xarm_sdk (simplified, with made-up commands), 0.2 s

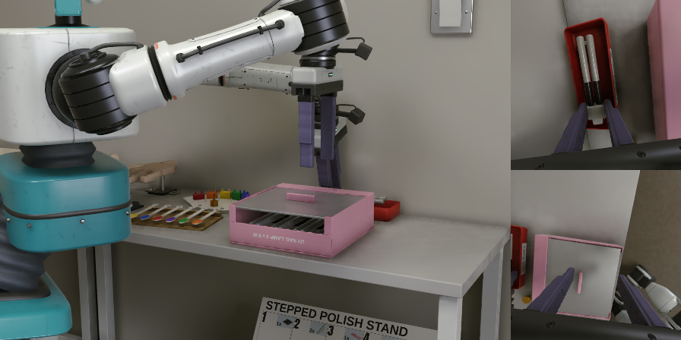R 497 -82 172, 0 0 -100, -83 -56 1, 80. L 666 127 44, 23 16 -96, -81 -52 -28, 32. Base. Camera -234 -1244 416, 45 87 -19, 89 -46 -1
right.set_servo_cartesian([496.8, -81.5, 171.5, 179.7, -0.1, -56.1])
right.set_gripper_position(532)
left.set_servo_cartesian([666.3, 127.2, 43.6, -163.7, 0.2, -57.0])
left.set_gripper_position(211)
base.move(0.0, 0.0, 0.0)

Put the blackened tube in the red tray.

right.set_servo_cartesian([496.7, -81.3, 171.5, 179.7, 0.0, -56.1])
left.set_servo_cartesian([669.4, 129.0, 26.7, -163.9, 0.0, -57.0])
left.set_gripper_position(0)
base.move(0.1, 0.0, 0.0)
